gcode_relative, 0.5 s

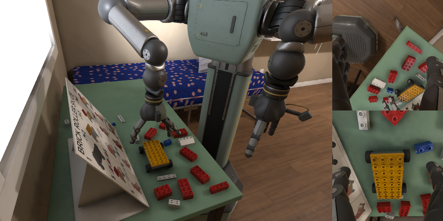R 484 -32 71, 3 -1 -100, -87 50 -3, 126, tips 0 -73 145, 23 102 129, 0 72 147, -23 103 129. L 379 298 171, -1 -1 -100, 100 -1 -1, 126, tips 0 76 145, 23 -74 147, 0 -74 147, -23 -74 147. Base. Camera 928 355 530, -70 -51 -50, -62 79 5

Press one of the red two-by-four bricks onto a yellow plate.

T1 G91 G1 X-26.6 Y-25.9 Z11.4 A0.4 B1.2 C17.6 S92.4
T1 M100 (thumb) 0.0 13.5 1.0
T1 M100 (middle) 0.0 -18.0 0.1
